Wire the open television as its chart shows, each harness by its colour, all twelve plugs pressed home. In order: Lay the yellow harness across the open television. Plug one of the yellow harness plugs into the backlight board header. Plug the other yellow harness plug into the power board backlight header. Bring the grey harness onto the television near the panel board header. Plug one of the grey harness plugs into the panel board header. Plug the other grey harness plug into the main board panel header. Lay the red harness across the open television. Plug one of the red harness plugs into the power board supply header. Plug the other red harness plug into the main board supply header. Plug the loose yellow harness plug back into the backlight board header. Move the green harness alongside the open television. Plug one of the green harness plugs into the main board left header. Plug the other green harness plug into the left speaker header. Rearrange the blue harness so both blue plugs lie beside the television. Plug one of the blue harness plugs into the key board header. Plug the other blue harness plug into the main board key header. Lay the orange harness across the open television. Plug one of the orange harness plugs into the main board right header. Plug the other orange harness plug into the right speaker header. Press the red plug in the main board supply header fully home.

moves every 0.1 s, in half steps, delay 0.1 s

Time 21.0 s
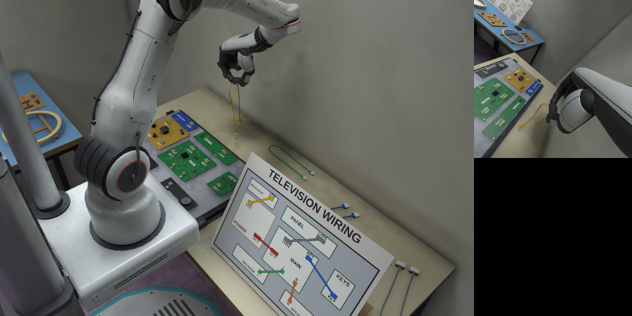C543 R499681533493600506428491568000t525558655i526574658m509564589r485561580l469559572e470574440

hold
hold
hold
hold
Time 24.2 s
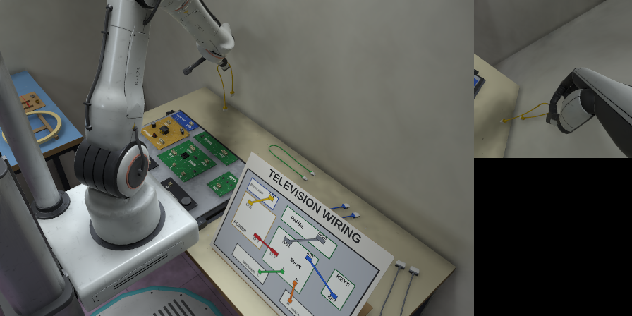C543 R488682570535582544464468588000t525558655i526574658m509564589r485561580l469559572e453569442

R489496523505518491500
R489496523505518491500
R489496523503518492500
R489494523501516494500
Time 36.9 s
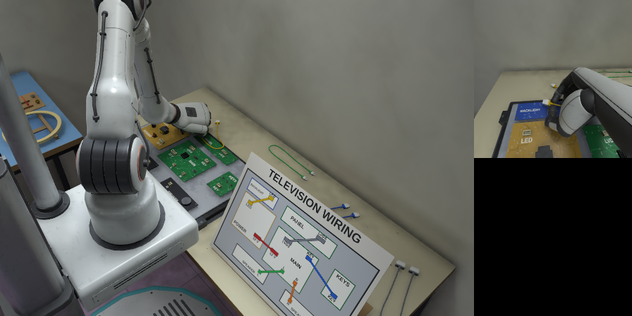C543 R460736552485585551596499528000t525551653i526579656m509562596r486559586l469557577e438588469

hold
R498504498
R498506498
R500508498m500500501l501500501
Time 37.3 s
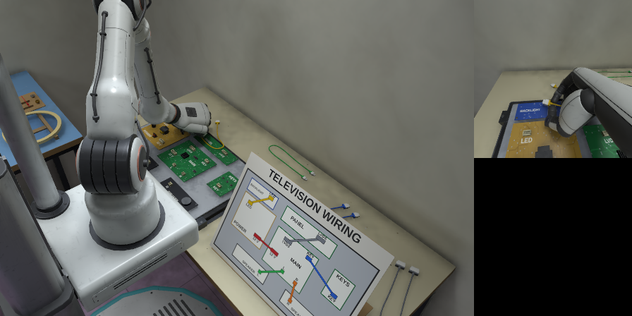C543 R460736552485585551596500528000t525551653i526579656m509562596r486559586l469557577e438588469

R500510498r500500501
hold
Rt499500501m500500501r500499501
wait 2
Rt500503500i501496499m500500501l500500501
R498508498t500507498i501492497m500501499r499501499l500500499
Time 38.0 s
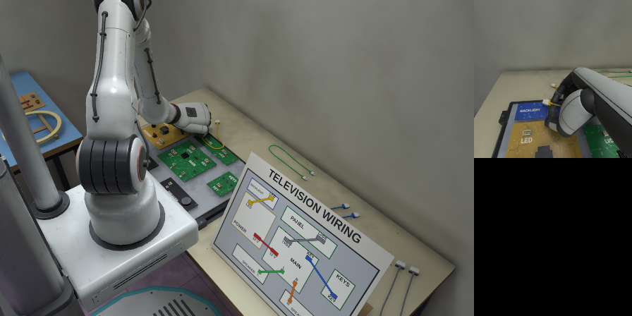C543 R460736552485585551596500528000t525551653i526579656m509562598r486558587l470557578e438588469

R498506498t501511497i502489495m500501497r499501497l500501497
Rt501511496m500500496r500501496l501501497
Ri502488494m500500496r500501496l501501497
Rt501511496m500500496r500501496l500501497
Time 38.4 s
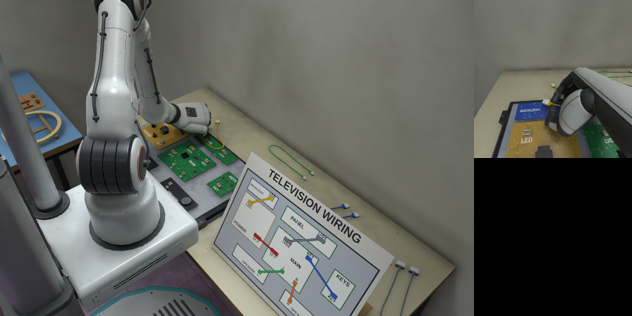C543 R459736552485585551596499528000t525552653i526579656m509562594r486559584l469558576e438588469

Rm500501496
Rm500501497r500501497l500501498
Rt501510496i502489494m500501498r499502498
R496504501t501508497i502491496
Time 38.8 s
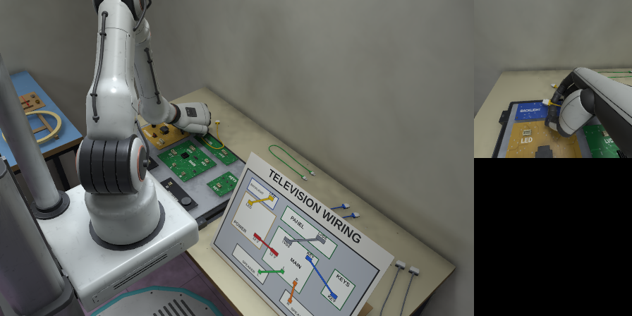C543 R459736552485585551596499528000t525552653i526579656m509563589r486561580l469559573e438588469

R493502507t500507498
R489500511i502493497
R488500513t502505499i501493497
R488502513t502502500i500495498
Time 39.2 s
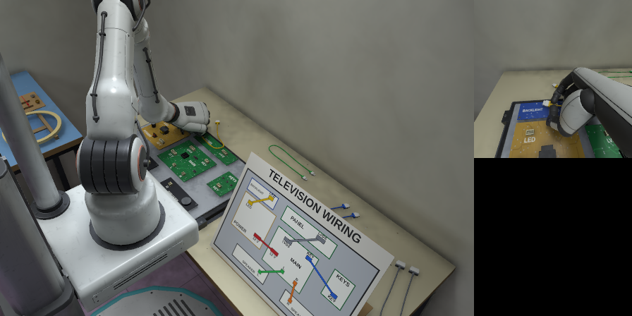C543 R458736553485585551596500528000t522554652i527579656m509564589r485561579l469559572e437588469

R488502515
hold
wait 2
R491500511t504500502i501495498
R490500513t504499502
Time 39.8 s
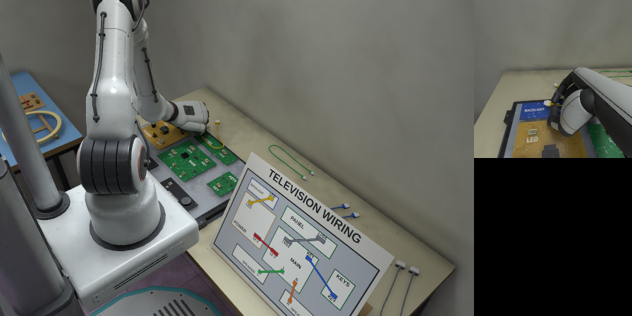C543 R458736554485585551596500528000t521555651i526579657m509564589r485561579l469559572e436589469

R490500513i501496498m500500501r500500501l501500501
R490500513m500500502r500499501l501499501
Rm500500503r500499502l501499502
Rm500499503r500499502
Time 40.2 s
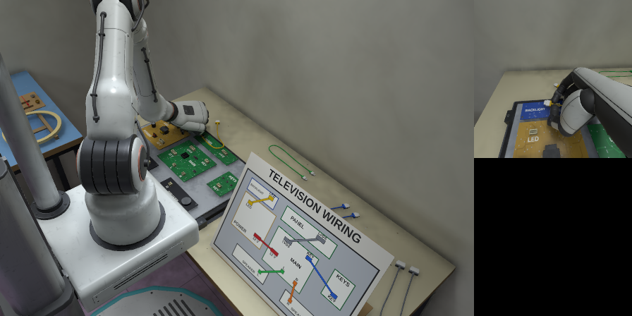C543 R457736554485585551596500528000t521555651i526580656m509564590r485561580l469559573e436589469

Rl501499502
Rt504498502i501496499m500499502r500500501
Rr500500501
Rl501500501
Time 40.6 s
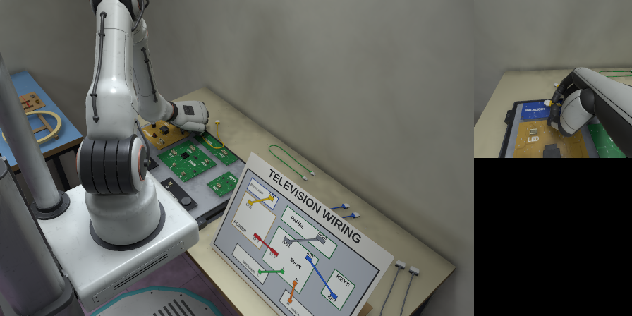C543 R457736554485585551596500528000t521555651i526580656m509562594r486560583l469558575e436589469

Rt503498502i500497499
R495498507t501499501i500499500l501500500
R498498502t500499500i500501500r500500499l500500499
R500500498t500498500i500501500
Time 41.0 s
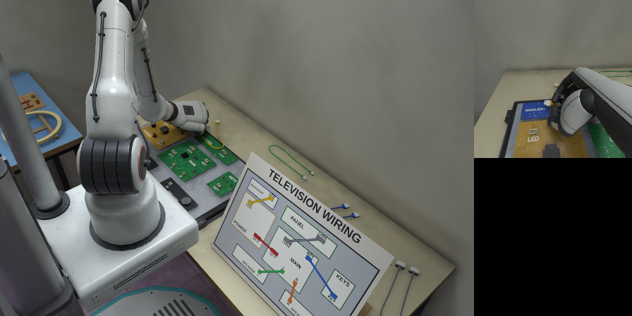C543 R457736554485585551596500528000t520556651i526581656m509562594r486560583l469558576e436588469

R502500498t501497501i500502500
Rt501497501
Rt501497501
Rt501497501i500501500
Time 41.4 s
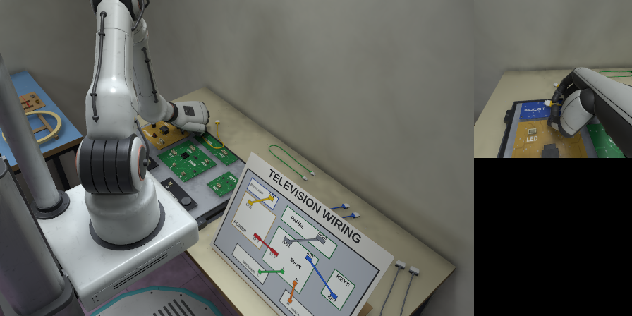C543 R458736554485585551596500528000t520554650i526582656m509562594r486559583l469558575e437588469

Rt501496502
hold
hold
R500498498t502496502
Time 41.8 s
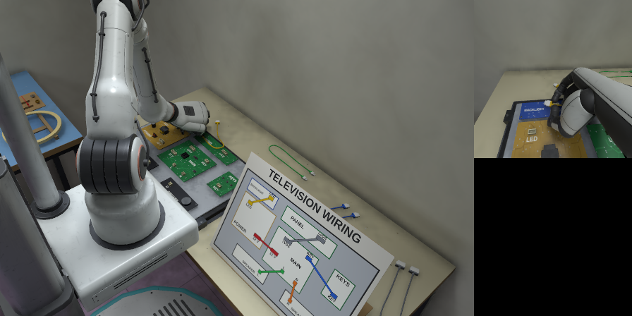C543 R458736554485585551596500528000t520554650i526583656m509562594r486559583l469558575e437588469

hold
Rt502496502
Rt501497502
hold
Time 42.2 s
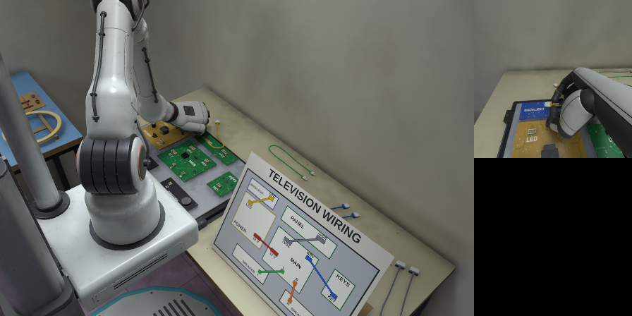C543 R458736554485585551596500528001t522550652i526583656m509562594r486559583l469558575e437588469

Rt499499501
Rt499497501i500502500
R498500498
Rt498497500
hold
Rt498498500
Rt498499500
hold
R500500500
R498500504t498500500
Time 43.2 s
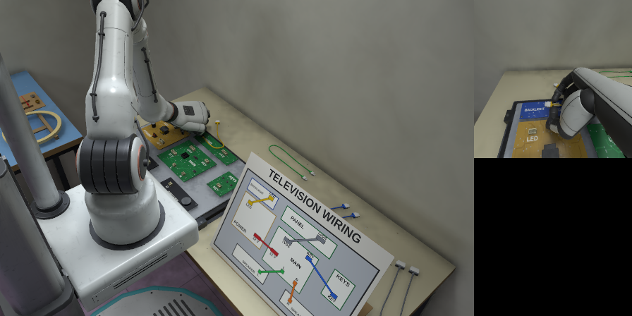C543 R457736554485585551596500528004t521548651i526585656m509562594r486559583l469558575e437588469

hold
Rt499500501
hold
Rt500500501
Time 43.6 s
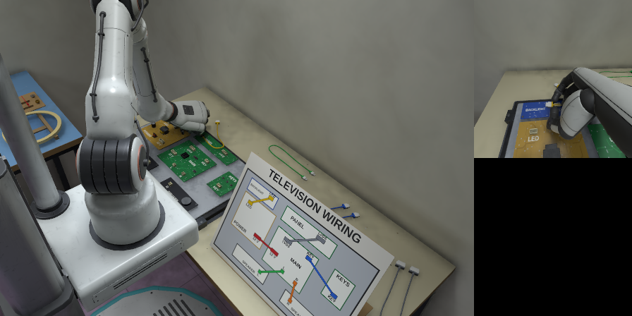C543 R457736554485585551596500528003t520549651i526585656m509562594r486559583l469558575e436588469

hold
Rt500500501
Rt502495502i499505500m500500504r500499503l500500502
R500494498t503493504m500499507r500497505l500500504
R500490498500496500500t504491504m499500508r500496505l500499505
R502490500500482500500t503495503m499500506r500498505l500500504
R504492502502472500500t501500500m500500504
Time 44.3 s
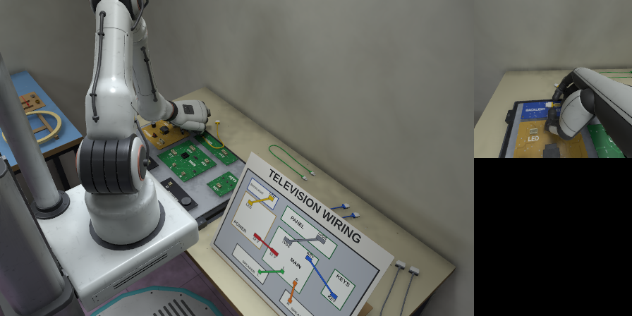C543 R457735554484585550595500531013t523541655i525590656m509562602r486556588l469557580e438587468

R504494500502468500500m500500503r500500503l501500502
R504494500500472500500r500500503l501500502
R502496498500484502500t500501500r500501502
R500496498r500501502l500499502
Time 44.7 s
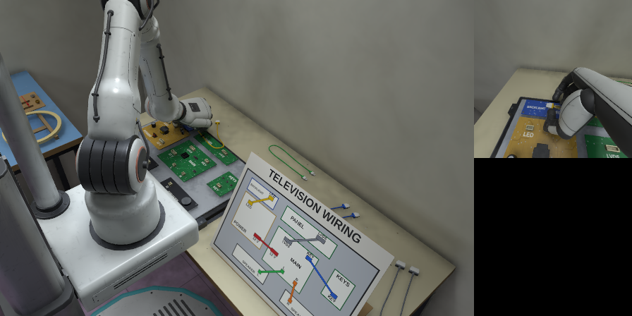C543 R457734555475585546587499549012t524542654i525590656m509562605r486556592l469557582e443586467

hold
Rl501499501
R500500498l501499501
R502502498
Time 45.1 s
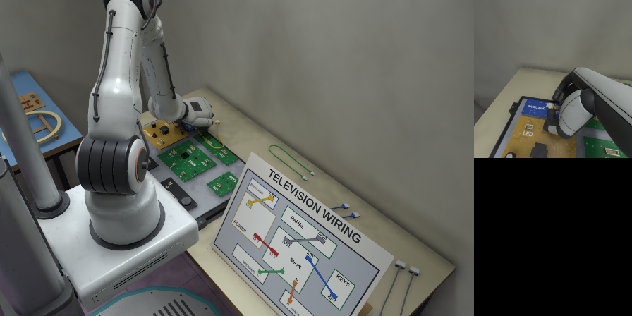C543 R457734555473585546586500551012t524543654i525590656m509562605r486557594l470556584e444586467

R502502498
R502502498
R500502498
R500504498
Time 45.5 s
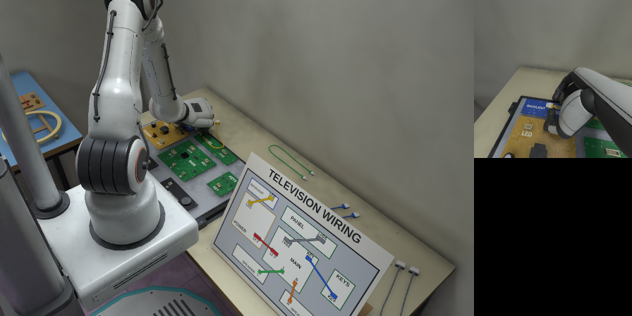C543 R458735554473585546586500551012t524543654i525590656m509562605r486557594l470555585e444587468

R500504498
R500504498
R500498498
hold
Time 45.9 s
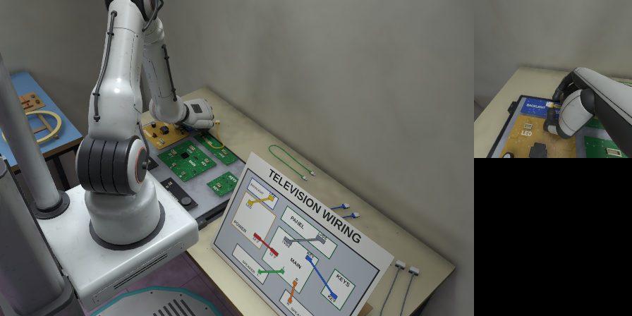C543 R458736554473585546586500551012t524543654i525590656m509562605r486557594l470555585e444587468

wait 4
Rt500503500i500496500
Rt500505500i500495500
Ri500495500
Ri500495500
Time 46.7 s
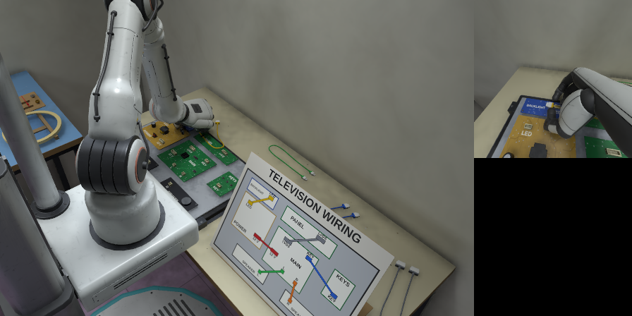C543 R458736555473585546586500551007t524546654i525587657m509562605r486557594l470555585e444587468

Rt500502500i501495500
Rt500502500i501495500
Rt500503500i501495500
Rt500499500i500499499
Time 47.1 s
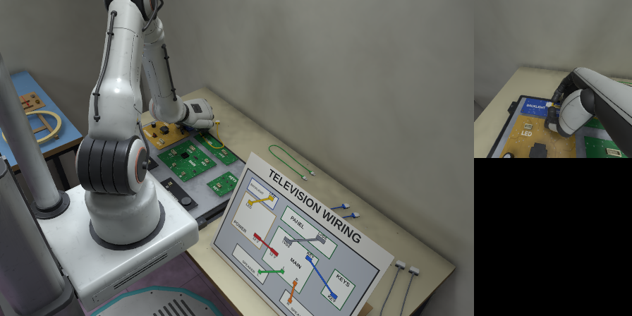C543 R458736555473585546586500551002t525549654i526582657m509562605r486557594l470555585e444587468

Rt500501499i500498498m500500499r500501499l500500499
R498500498t500504498i500496497m500500496r500500496l501500496
Rt501506497i501494497m500500495
R500502498i501495498m500500495r500500496l501501496
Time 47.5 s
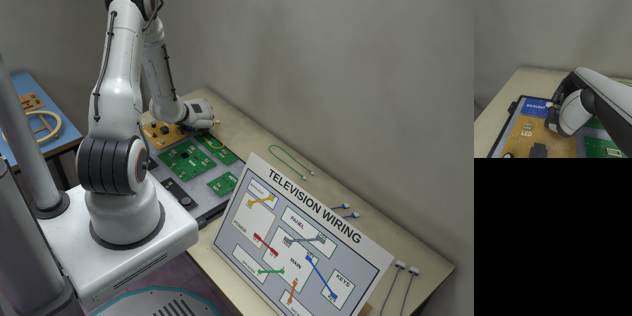C543 R457736555473585546586500551001t524549654i526581656m509562603r486557591l470556582e444588468

Rt501504499m500500495r500500496l501501496
Rt500504499i500496499m500500496r500500496
Rt500505499i501495498m500500496r500501496l500501497
Rt500506498i501494498m500500496r500501496l500501497
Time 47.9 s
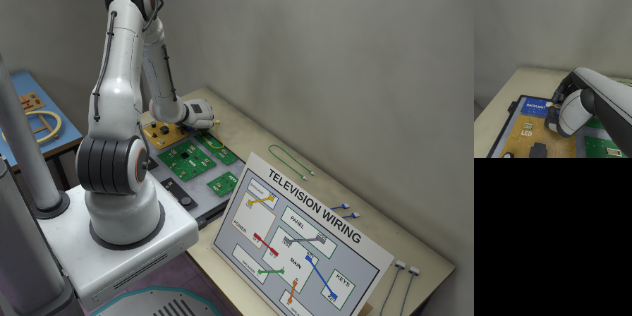C543 R458736554473585546586500551001t525549654i526581656m509562597r486556587l470557578e444588468

Rt500507498i501494497m500500496r500501496l500501497
Ri501493497m500500496r499501496l500501497
Rm500501497
R500498498t500506498i501494497m500501497r499502498l500501498
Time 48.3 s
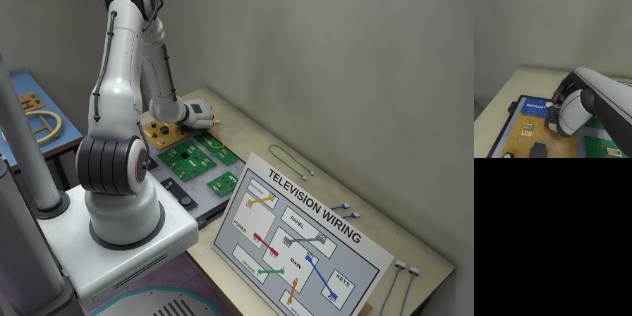C543 R458736555473585546586500551001t525549654i526581656m509562591r486558581l469558574e444588468

R500492498m500502498
R500484498t501505498i501495498r500502499l500501499
R500478498t500503499i500497499r500502499
R500482496500504500500t500502499i500498499m500500502r500501501l501500501
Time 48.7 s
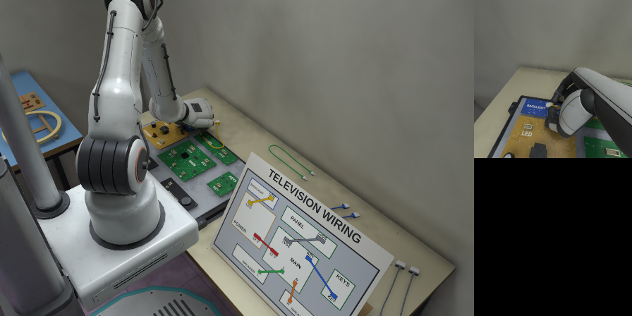C543 R458734555473585546586500551002t524549654i526581657m509564589r486560580l469559572e444586466

R503490492500514500500m500499504r500500503l501499503
R505496489500522500500m500499505r500499504l501498503
R506502487500526500500l501499503
R504504486500524500500t501503499i501497499l501499501
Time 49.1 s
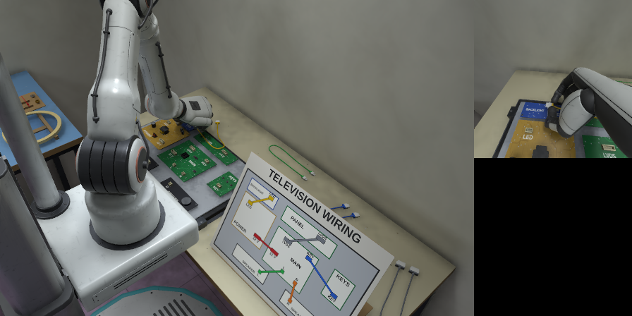C543 R459732553479585549592500540001t524549654i526581657m509563593r486559583l469558575e441585466

Ri501497498m500500499r500500499
R500500496500504498500t501504499i501496498m500500498r500501498l500501498
Rt500502499i500497499m500500497r499501497
Ri500499499m500501500r499500500l501500500
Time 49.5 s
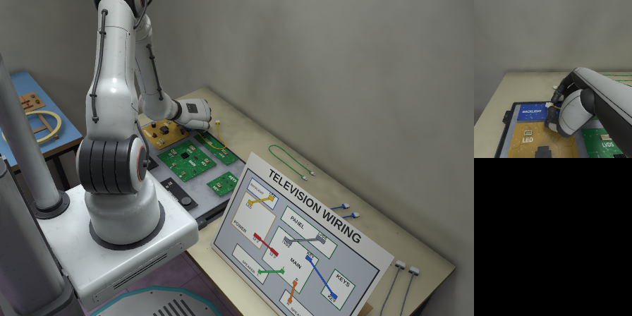C543 R459733552483585550595500532001t525549654i526581656m509563592r486560582l469558575e439585466

R502500498t500501499m500500502r500499502l501499502
R504502499m500499504r500499503
R506504499t500502499i500497499l501499502
R504508499i500498500m500500502
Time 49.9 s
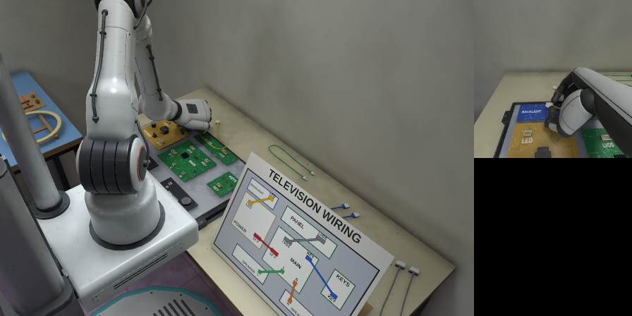C543 R460733552483585550595500532001t525549654i526581656m509562595r486559584l469558576e439586467

R502512498r500500501
R500514498m500500501
R500516498
R500516498t499503500
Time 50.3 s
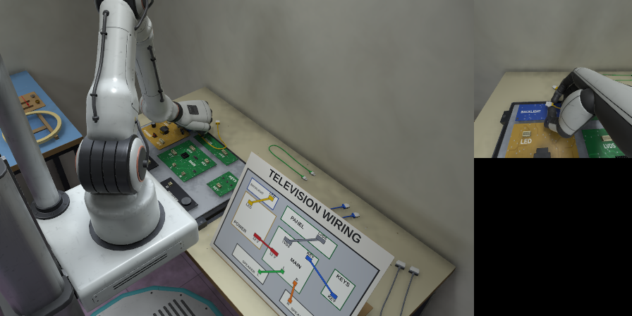C543 R460735552483585551595499532002t525549654i526581657m509562596r486559585l470557577e439587468

R500512500i501497499
hold
hold
hold
R498506498
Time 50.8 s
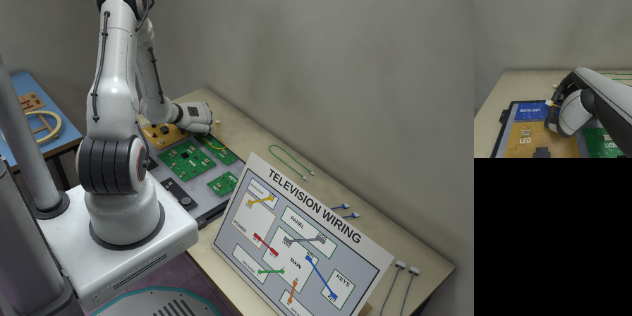C543 R460736552483585551595500532001t525549653i526581657m509562596r486559585l470557577e440588469

R496506498
Ri500497499
R496508498m500500501r500500501l500500501
R500508498t500502500
R502508498t500501501m500500501
Rm500500501
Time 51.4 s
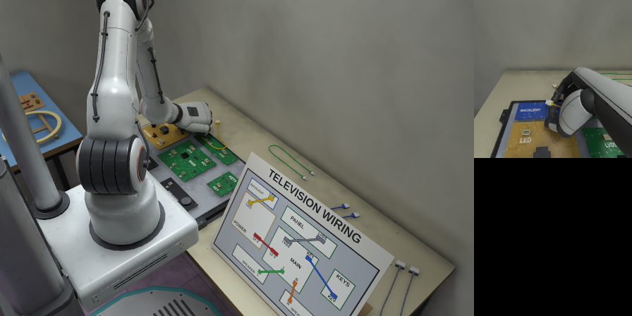C543 R460736552483585551595500532001t525549653i526581656m509562597r486559586l469557578e439588469

hold
Rl501500501
hold
R500508500
R502506500
R504506500
hold
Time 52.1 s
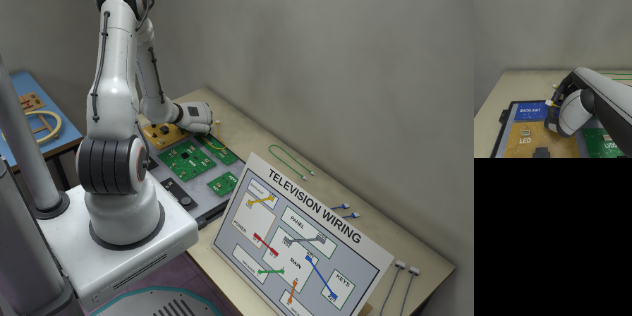C543 R460736552483585550595500532002t525548654i526581656m509562597r486559587l470557579e440588469

R502508500
R500510500t499503500m500500501r500499501
R498508500
hold
R498508498
hold
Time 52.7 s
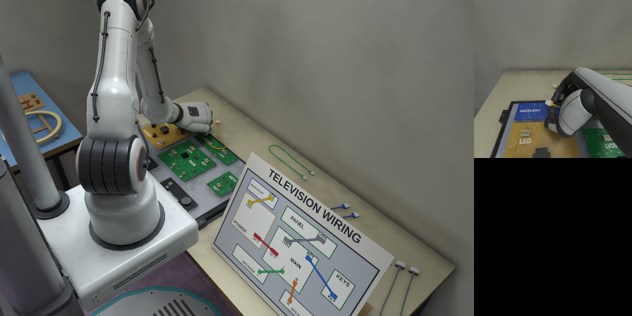C543 R460736552483585551595500532001t525548654i526581656m509562598r486558587l470557579e440588469

hold
R498510498
R498512498
R500514498
R500516498
Ri500498500
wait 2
Rt499504500i500496499
R498514498t500507499i501494498m500501498r500501498l500501498
Ri501493498m500500496r500501496l501501497
Rm500500496l501501497
